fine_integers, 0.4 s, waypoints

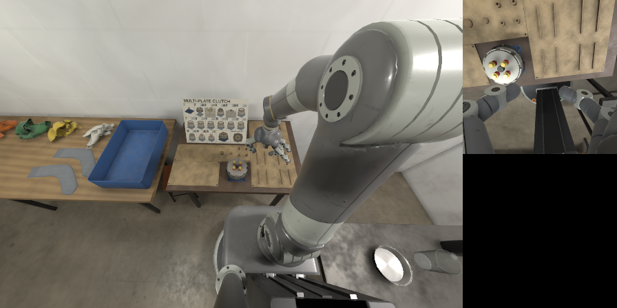R 439 16 240, 0 0 -100, -18 -98 0, 60, tips 0 -43 166, 30 124 157, 0 40 169, -30 122 159. Camera 10 159 874, 55 1 -84, 3 -100 0
43860,1586,23969,31288,-2788,-4,5953,0,-4253,16646,3034,12447,15698,0,4030,16872,-3035,12237,15912

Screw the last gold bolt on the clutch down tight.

done
